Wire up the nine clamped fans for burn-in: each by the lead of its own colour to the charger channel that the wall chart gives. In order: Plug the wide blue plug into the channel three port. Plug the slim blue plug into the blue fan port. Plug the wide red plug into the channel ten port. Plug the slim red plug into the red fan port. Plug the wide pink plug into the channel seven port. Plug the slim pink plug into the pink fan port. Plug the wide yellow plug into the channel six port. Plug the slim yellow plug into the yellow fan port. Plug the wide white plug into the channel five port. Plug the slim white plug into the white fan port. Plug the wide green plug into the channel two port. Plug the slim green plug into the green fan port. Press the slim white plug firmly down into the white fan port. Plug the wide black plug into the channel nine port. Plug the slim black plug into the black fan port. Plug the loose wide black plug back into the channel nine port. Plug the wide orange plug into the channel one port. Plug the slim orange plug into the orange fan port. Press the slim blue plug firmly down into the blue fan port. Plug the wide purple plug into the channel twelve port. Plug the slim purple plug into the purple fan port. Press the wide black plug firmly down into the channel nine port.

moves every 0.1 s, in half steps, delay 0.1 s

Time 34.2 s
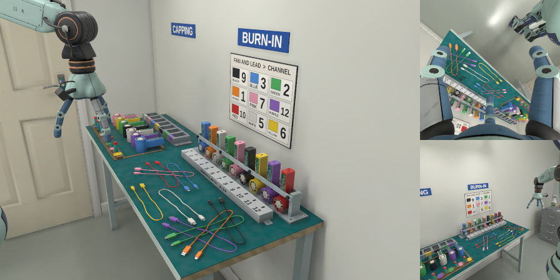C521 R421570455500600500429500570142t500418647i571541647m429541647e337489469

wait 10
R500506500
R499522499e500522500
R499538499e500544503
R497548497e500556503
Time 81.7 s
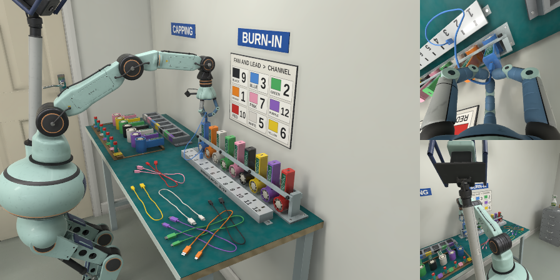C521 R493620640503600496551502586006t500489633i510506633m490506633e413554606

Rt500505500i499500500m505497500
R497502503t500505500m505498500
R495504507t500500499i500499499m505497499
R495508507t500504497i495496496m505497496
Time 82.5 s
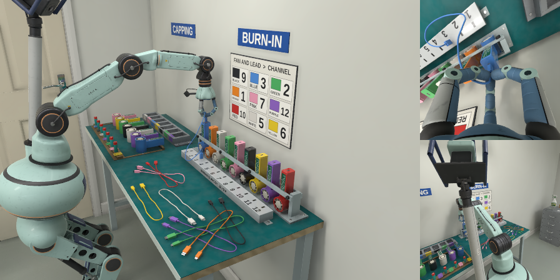C521 R492620641503600496551502586001t500492633i509506633m495504632e412554606

R501522499
hold
R501516499
hold
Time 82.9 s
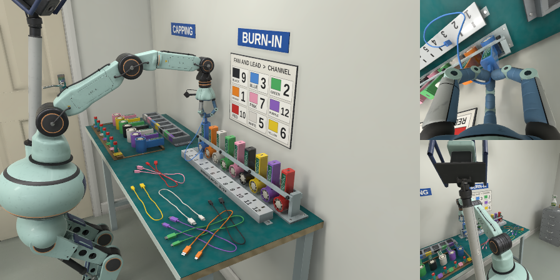C521 R492621641503600496551502586001t500492633i509506632m495504632e412554606

hold
R503510500i494496497
R501508501t500501498i498498498m501499498
R500504500t500493500i504502499m493503500
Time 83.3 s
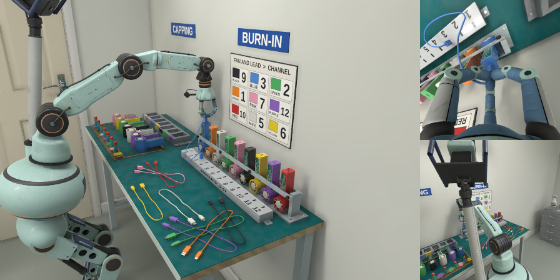C521 R492621641503600496551502586001t500492633i509506632m495504632e412554606

R500502500t500487501i509504500m488506500
R500498500t500487501i510505501m488507501
R499490501t500493500i506503501
R496472504m497502501
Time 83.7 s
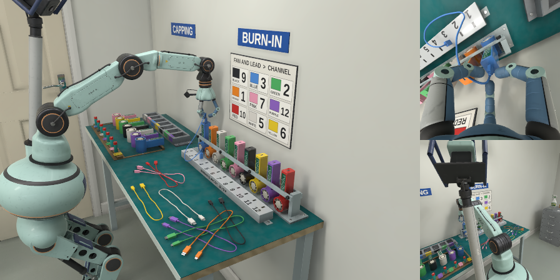C521 R492621641502600496551502586023t500480633i517510632m484509632e412554606

R487456504
R463444496
R437438482
R410450464
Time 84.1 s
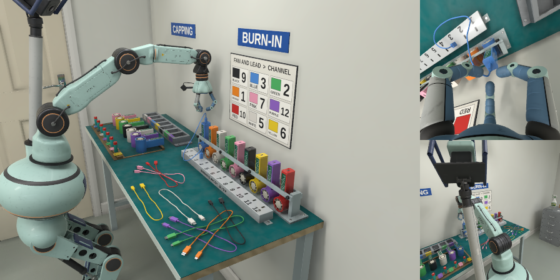C521 R487611640503600496551502586026t500479633i518510632m482511633e409548605

R390470454
R375484465501500501500
R375490488
R380494526
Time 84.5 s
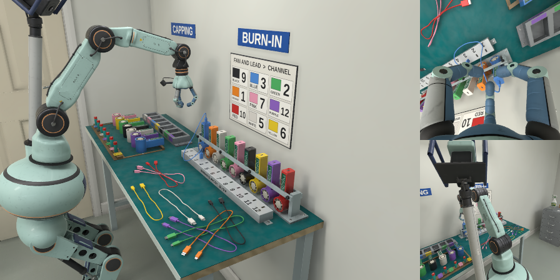C521 R463605633503600497551501586026t500479633i518510632m482510633e389525596

R391498562500500503500
R403500586
R411500598501500504500
R412500602
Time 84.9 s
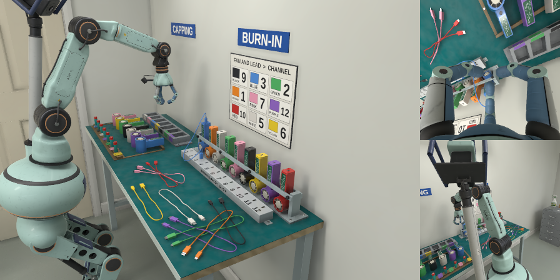C521 R440604647503600497551501586026t500479633i518510632m482510633e375517595

R414500604503500503500
R415502603
R414502601
R412502602
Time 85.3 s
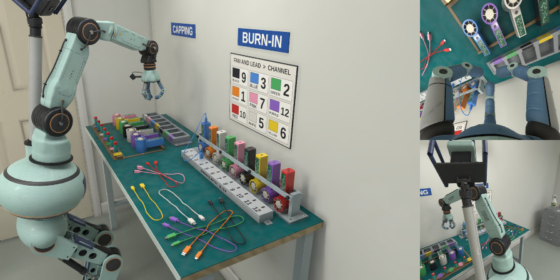C521 R421604668502600498551501586026t500479633i518510632m482510633e371518601

R412500602503500503500
R414500601
R414500601504500502500
R414502601
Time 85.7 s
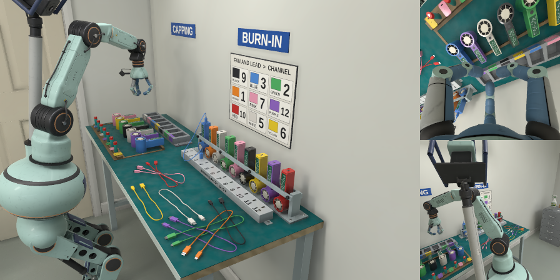C521 R402604690501600498551501586026t500479633i518510632m482510633e368522612

R415502600
R426502587
R439502572
R452500555
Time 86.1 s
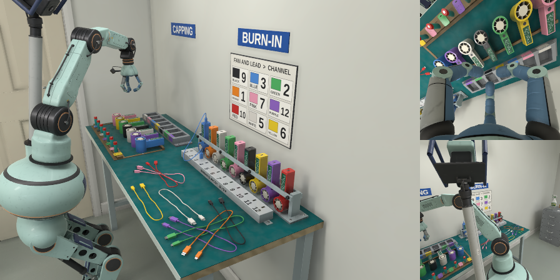C521 R385604710501600499551501586026t500479633i518510632m482510633e364529626

R467500538
R484500521
R494500505
R500500500501500501500
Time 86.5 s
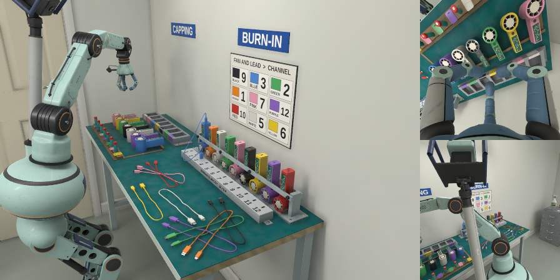C521 R379604717501600499551500586026t500479633i518510632m482510633e362534633

hold
hold
B500498500
B500496500
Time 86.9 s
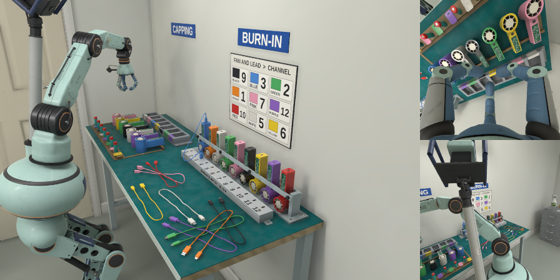C521 R379604717500600500551500586026t500479633i518510632m482510633e362534633

B500493500
B500491500
B501488500
B501485500
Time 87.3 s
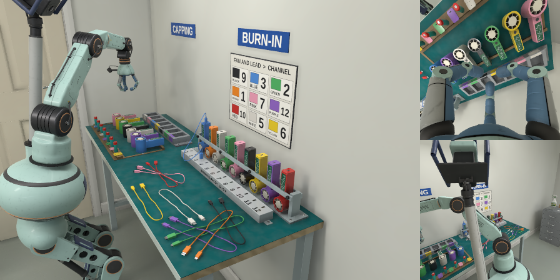C521 R381604715500600500551500586026t500479633i518510632m482510633e363534630

B501482500
B501480500
B501477500
B501475500
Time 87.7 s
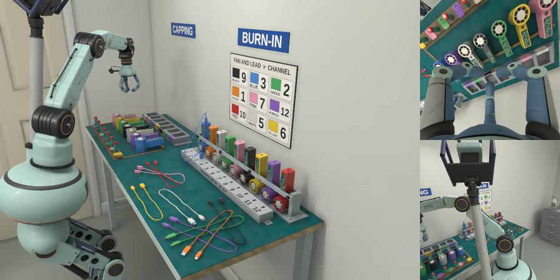C521 R385604708500600500551500586026t500479633i518510632m482510633e367534624

B502474500
B502471500
B502470500
B502468500
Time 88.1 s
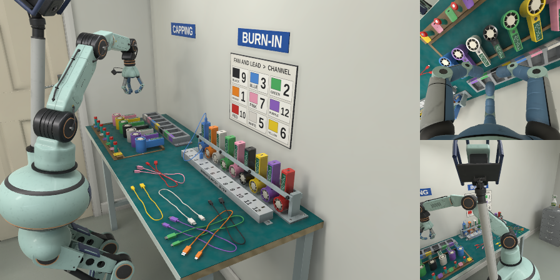C521 R392604698500600500551500586026t500479633i518510632m482510633e373534614

B502466500
B502465500
B502464501
B502463501
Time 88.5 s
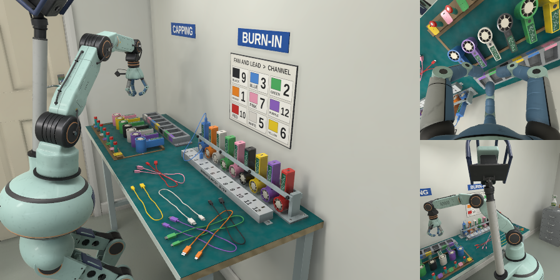C521 R400604685500600500551500586026t500479633i518510632m482510633e381534602

B502462500
B502461500
B502460500
B502460500
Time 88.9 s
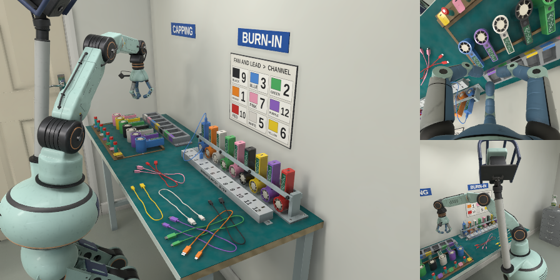C521 R408604671500600500551500586026t500479633i518510632m482510633e390534588

B502460500
B502460500
B502460500
B502461500
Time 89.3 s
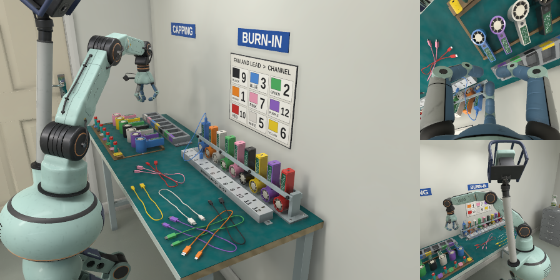C521 R418604656500600500551500586026t500479633i518510632m482510633e399534573

B502462500
B502464500
B502464500
B502465500
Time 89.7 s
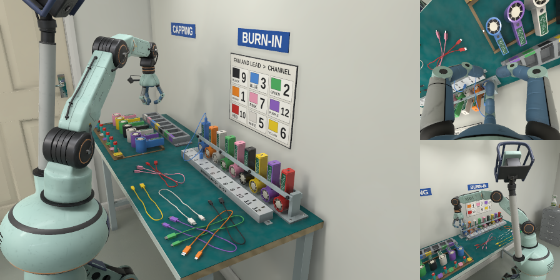C521 R426604642500600500551500586026t500479633i518510632m482510633e408534559

B502466500
B502468500
B502470500
B502472500
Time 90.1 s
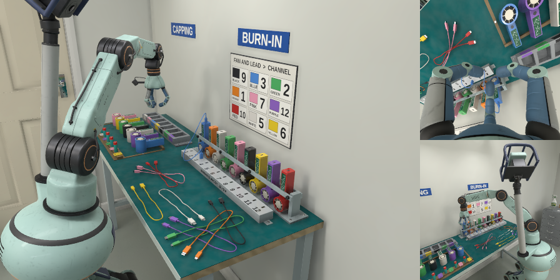C521 R434604630500600500551500586026t500479633i518510632m482510633e416534547

B501474500
B501476501
B501479501
B501481500
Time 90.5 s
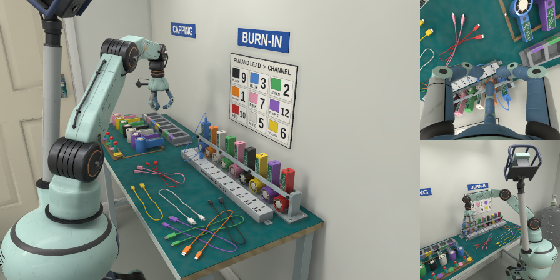C521 R439604621500600500551500586026t500479633i518510632m482510633e422534537

B501483499
B501486500
B501489500
B500492500
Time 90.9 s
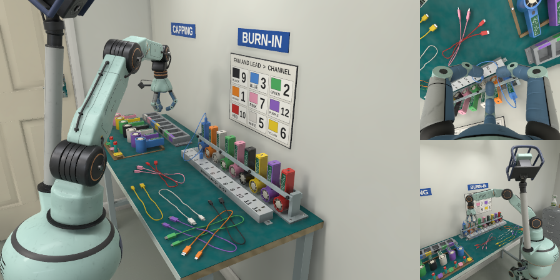C521 R444604615500600500551500586026t500479633i518510632m482510633e426534531

B500495500
B500497500
hold
hold
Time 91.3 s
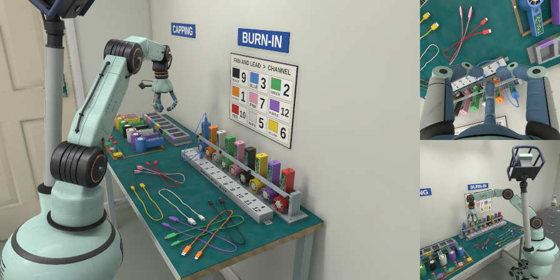C521 R445604613500600500551500586026t500479633i518510632m482510633e428534528

hold
R494520497500502500500
R490542495503506500500
R485564492506512500500
R479584489507516502500
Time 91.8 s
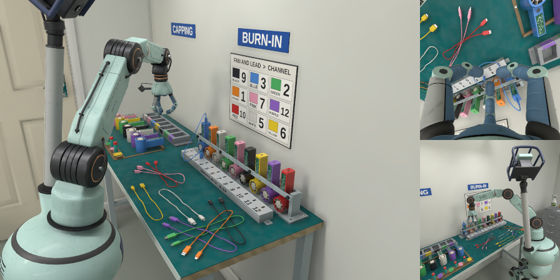C521 R444609613500600501553500585026t500479633i518510632m482510633e427534528

R475600488510522505500
R475612488513526505500
R478614488513526505500
R481612488511524503500
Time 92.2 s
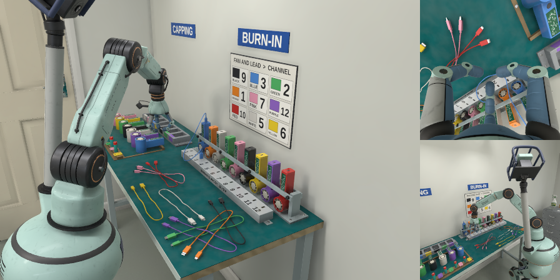C521 R439630611499600507565495575026t500479633i518510632m482510633e428533527

R486602491508520503500
R493582495507512505500
R496564498504506502500
R499546499
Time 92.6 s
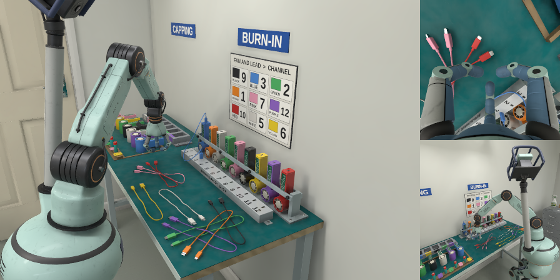C521 R436652609497599514576493565026t500479633i518510632m482510633e429538532

R499524499
hold
R500500500
hold
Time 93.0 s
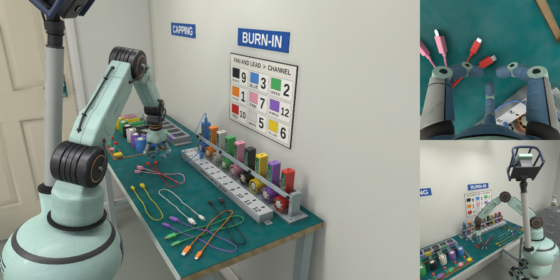C521 R435658609498599515576492564026t500479633i518510632m482510633e429540534

R499502501499500501500
R490504504494502508500
R483510505487502515500
R486522505485502514500
R494532503490502509500
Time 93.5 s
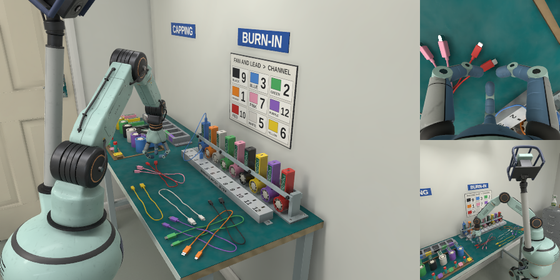C521 R433659609492599510577500564026t500479633i518510632m482510633e430543536

R499530501
R500526500
R500520500
R500512500
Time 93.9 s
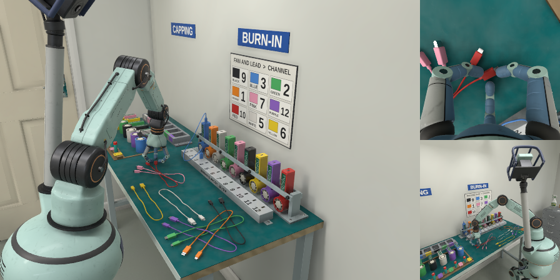C521 R432666610488599505578506563026t500479633i518510632m482510633e431549540

R500508500499500501500
R500508500
hold
R500506497500500500500i501501502
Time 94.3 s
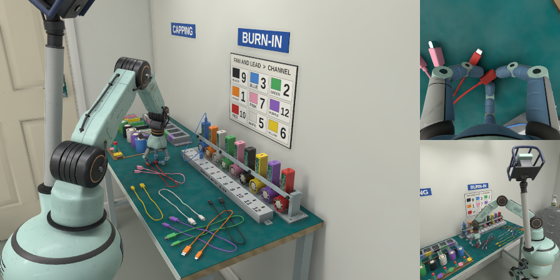C521 R432667610488599505578507563026t500479633i518510631m482510633e431550541

hold
Ri501502502
R499506499t500505500i497499502m504497500
R499508499496500504500
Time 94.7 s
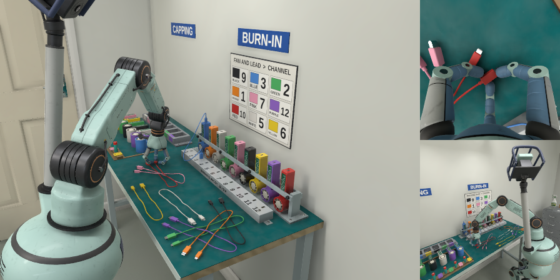C521 R433667610488599505578506563026t500479632i518510631m482510633e431550540

R499508499494500508500t500505500m505497500
Rt500499500i497498501m502499500
R500510497m500500499
hold
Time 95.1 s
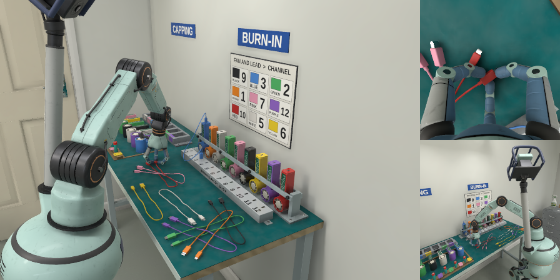C521 R432667610484599504577510562020t500482633i517509631m486508633e432551541

Ri497499502
Ri497499502
hold
Rt500502499i499501501m502499499
Rt500504497i497500499m505497497
Rt500505497i495499498m507497496
R499506496
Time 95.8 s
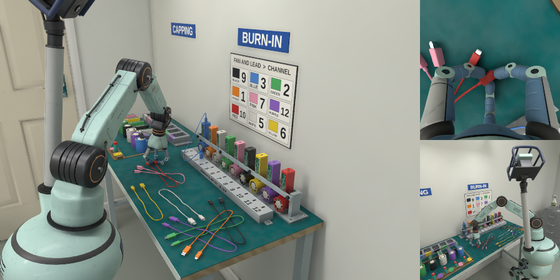C521 R432667610484599504577510563018t500482632i515508629m487508632e432551541

R500498497i496499501m504497498
R500490497
R500478497i496499500m504496497
R500468500t500501500i499500500m503497498
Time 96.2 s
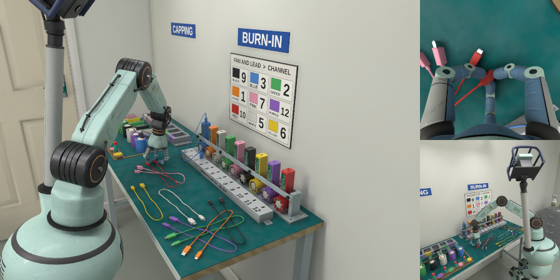C521 R432666610484599503577511562016t500483631i514507631m487508632e432551541

R500464500i499500499
R500468500
R500480500
hold
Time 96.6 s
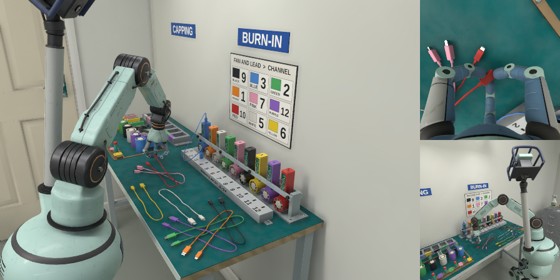C521 R432659610484599503577510563016t500483632i514507631m487508632e431547538

hold
hold
R500478500t500503498i498499498m503496497
R501454499i497498498m504496497
R503426494501498499500t500503499
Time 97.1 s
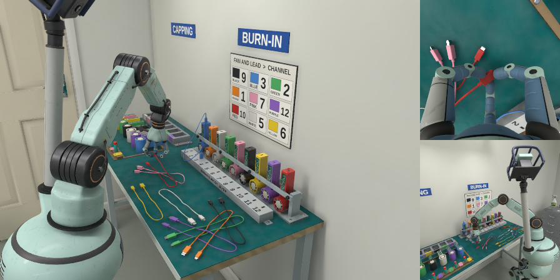C521 R432657610484599503577511563016t500483632i514507630m487508632e431545538

R503408486503496497500
R507390478506494495500
R510382469509492492500
R511378462510492491500t500504498i496498497m505496496
